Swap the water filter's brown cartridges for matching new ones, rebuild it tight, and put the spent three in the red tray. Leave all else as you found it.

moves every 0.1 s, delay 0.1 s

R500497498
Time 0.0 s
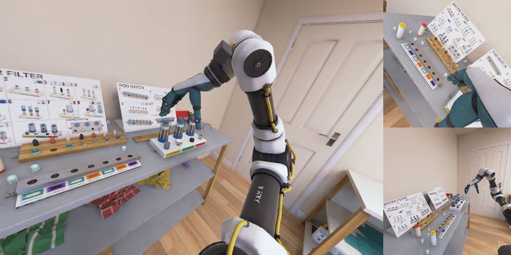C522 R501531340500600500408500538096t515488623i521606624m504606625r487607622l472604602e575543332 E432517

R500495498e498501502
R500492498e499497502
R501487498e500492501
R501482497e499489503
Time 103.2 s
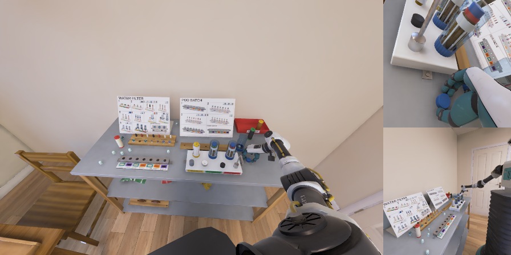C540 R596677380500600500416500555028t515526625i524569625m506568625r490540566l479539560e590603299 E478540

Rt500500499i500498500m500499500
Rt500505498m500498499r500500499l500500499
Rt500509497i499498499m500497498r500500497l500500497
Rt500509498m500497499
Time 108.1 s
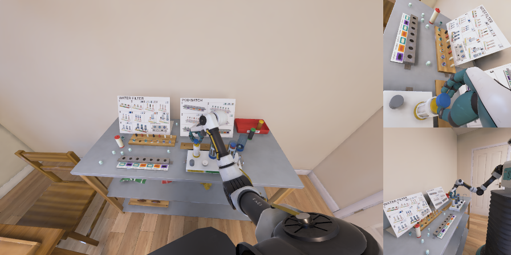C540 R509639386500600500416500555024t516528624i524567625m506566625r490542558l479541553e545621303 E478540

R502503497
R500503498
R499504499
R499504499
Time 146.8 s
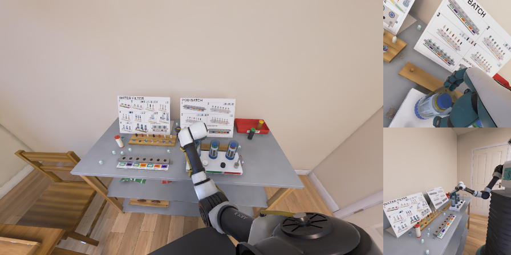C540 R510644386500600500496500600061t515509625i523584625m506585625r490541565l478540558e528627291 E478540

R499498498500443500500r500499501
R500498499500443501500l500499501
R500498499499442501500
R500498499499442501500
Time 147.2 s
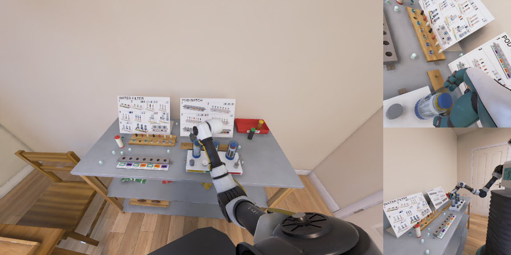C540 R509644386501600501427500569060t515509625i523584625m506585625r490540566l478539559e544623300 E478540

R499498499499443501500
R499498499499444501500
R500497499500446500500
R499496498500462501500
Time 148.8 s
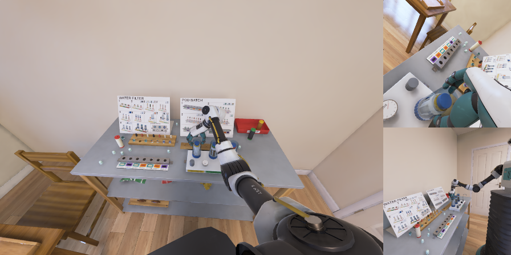C540 R510644385500600500401500510051t515512625i524579626m506579626r490540565l479539559e546616308 E478540

R499499498500560500500t504535491i498482496r500500497l501501497
R499498498500561500500t504535491i498479496m499479494r500500497l501501497
R499498498501561499500t504535490
R499498499500559499500r500500497l500500498
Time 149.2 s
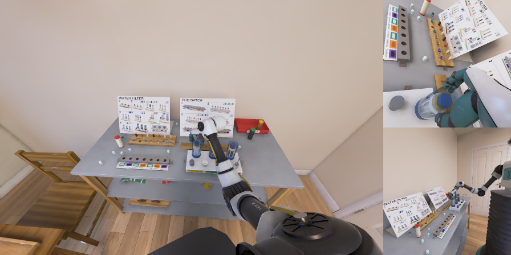C540 R509644385499600500440500580049t514515624i525579625m506579625r490540561l479540555e538626294 E478540

R499498498500551499500
R499498498500540499500i497479496r500501497l500500498
R500498498500532499500
R500498498500531499500t508536490m500480494r500501498l500501498
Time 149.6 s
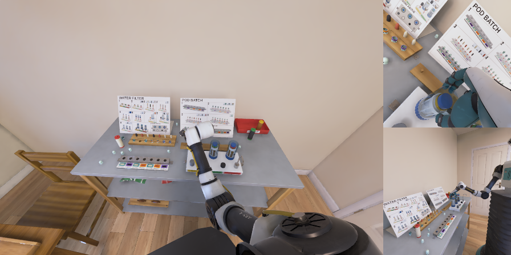C540 R510644386499600500499500600049t512514624i525578626m506579626r490540558l479540553e525627289 E478540

R501498498500531499500
R501498498499531498500
R500498498499525498500t510537490i497481496r500501499l500501499
R501498497499519499500t515536490m497478493
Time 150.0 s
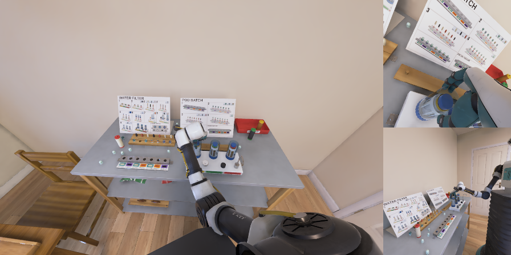C540 R509644386499600500538500593048t506515624i526576626m508580626r490541557l478541551e517624290 E478540

R501498498500495500500t520536490r499501499
Rt523536490r499502499
Rt524537490i495483496
hold
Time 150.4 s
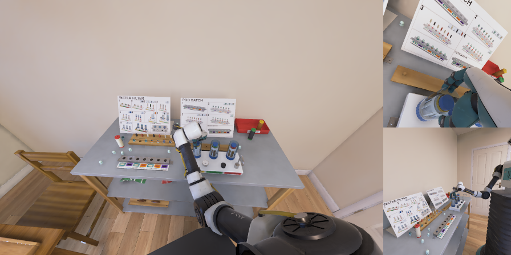C540 R509644386499600501534499594048t509515624i526576626m507579625r490543556l478542551e518625290 E478540

hold
R499498499500500500500
Rt521538489
hold
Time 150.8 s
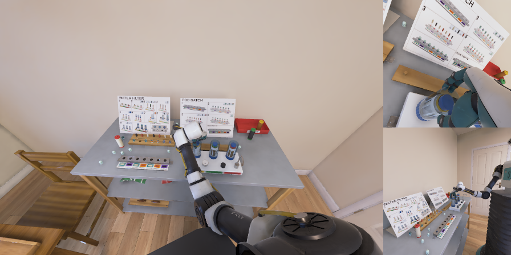C540 R509644386499600501532500595048t509514624i524576625m507579625r490543556l478542551e519625290 E478540

hold
R499498499500500500500
Rt519539488m498479494
hold
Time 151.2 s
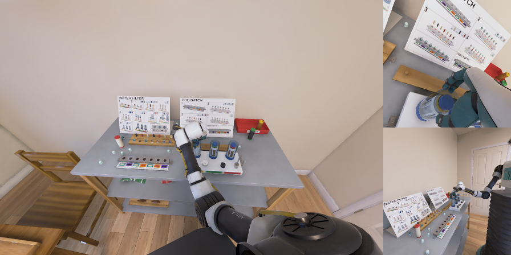C540 R509644386498600501530500595048t513514624i524576625m506578625r490543556l478542551e519625290 E478540

hold
R499498498500505499500t514532492i497485497m499484495
R500498498500507499500t506512499i499494499m500494499
Rt500499500i500501500m500501500
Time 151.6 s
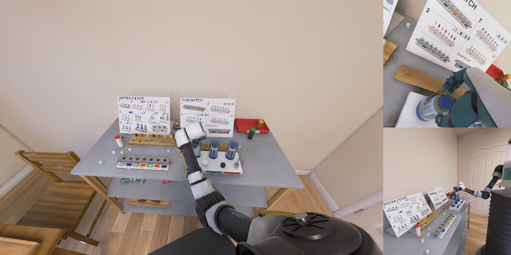C540 R509644386499600501531500595049t513514624i524576625m506579625r490543556l478542551e518625290 E478540

R500495497t501497500i500503500m500503500
R501482497t501496500i500505500m499504500
R502467498500503500500t502487499i499514499m500513499r500499502l500499501
R507458498500507500500t502491499i499514499m500512499r500498506l501498505
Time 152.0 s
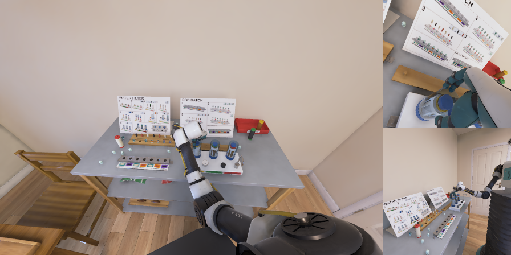C540 R509640386499600501535500594057t513510624i524581626m506583626r490543556l478542551e517624292 E478540

R514460498500511500500t502495500i499507500m501505500r500498504l501499504
R523472497500515499500t501501500m500498500r500499506l501499506
R528486497499517499500r500499505
R532495497499519499500i500499500r500499505l500499504
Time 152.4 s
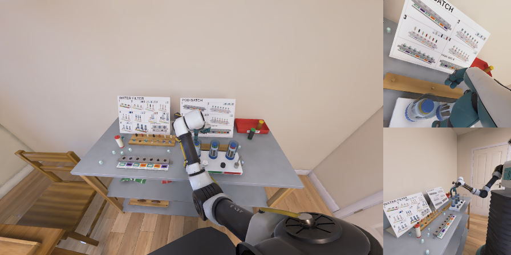C540 R516627385500600501549500587073t515503624i523591625m506590625r490541562l479539557e519621297 E478540

R532498497499519500500r500500502l500500502
R531499496500519500500r500500501
R530502496500519499500
R528511496500517499500
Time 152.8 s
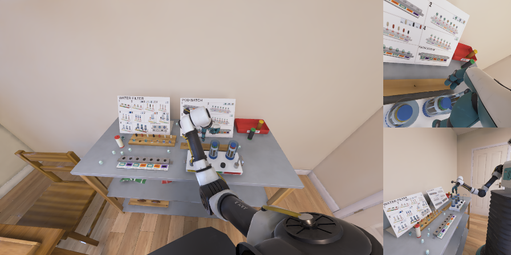C540 R528627385499600500570500571071t515504624i523590625m506590625r490540566l478539559e525621300 E478540

R524522497499515499500
R515530497499509500500
R506531498500504500500
R500526499
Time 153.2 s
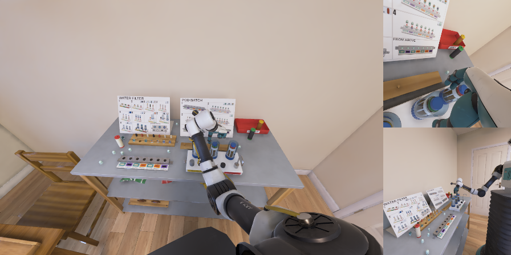C540 R537637384500600499581501558071t515504624i523590625m506590625r490540566l478539559e530623298 E478540

R499518499
R499509498
hold
hold
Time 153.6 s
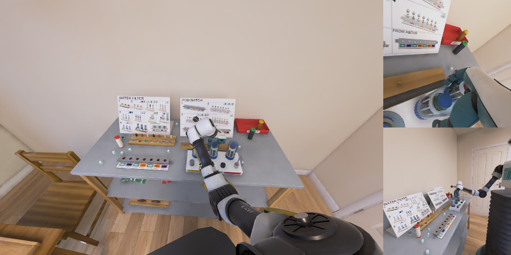C540 R537644384500600499581500558071t515504624i523590625m506590625r490540566l478539559e531625296 E478540

Rt500507500i500495500m501495500
R500498499
Rt500507500i500495500m500495500
R500498500t500506500i500495500m500495500
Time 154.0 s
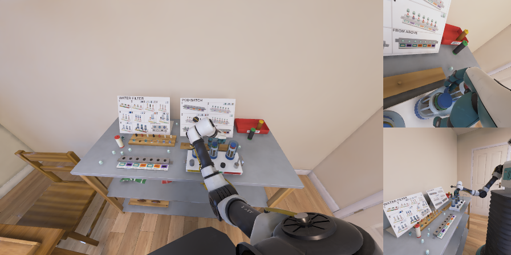C540 R537644384500600499581500558060t515510624i523585625m507585625r490540566l478539559e531625296 E478540

Ri500495500m500495500
R500498499500499500500t500505500i500495500m500495500
Rt500499500i500495500m500495500
R500498499500495500500i500495500m499500500
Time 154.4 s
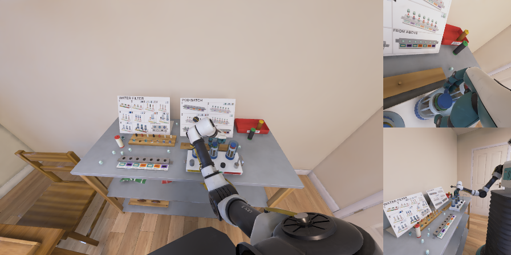C540 R537644384500600499581500559053t515512624i523580625m506580625r490540566l478539559e531625296 E478540

R499498499500477500500t500507500i500498500m500498500
R499498498500456500500t501523497i500492499m500492498r500500498l501500498
R500498497500443500500t502535492i499486498m500485496r500500497
R501497498501439500500t498536490i499483497m500483495l501500497
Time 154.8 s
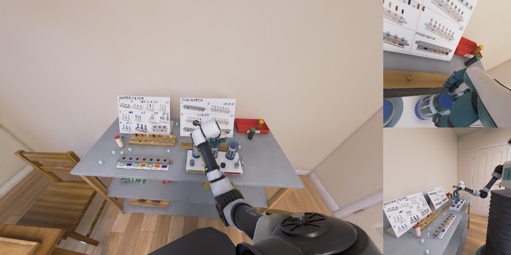C540 R537644384500600499545501590049t522515624i524579625m505579625r490540564l479539558e542628291 E478540

R500497499501439500500t494536490i499481496m501482495r500500497
R500496499501440500500t493536490r500500497l501500498
R500496499500441501500l501500498
R500496499500441501500m500481495r500500497l500500498
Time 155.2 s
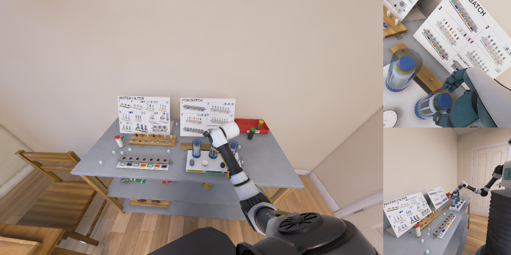C540 R537644384501600499467501594049t517515624i525578625m506579625r490540561l479539555e565625291 E478540

R501496500500441501500
R501496500501442501500r500501497l500500498
R501496500501442501500
R500496500501442501500
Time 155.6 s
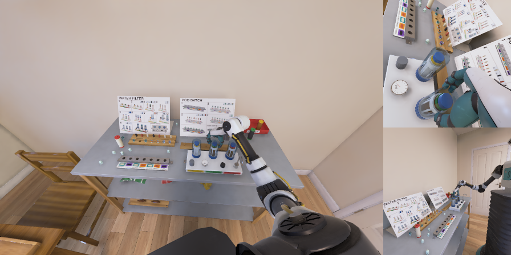C540 R536644384501600500409501542049t516515624i525578625m506580625r490541558l479539553e573615301 E478540

R500496501500443501500r500501498l500501499
R500495501500444500500
R499495501500454501500
R499495500500473501500r500501499l500501499
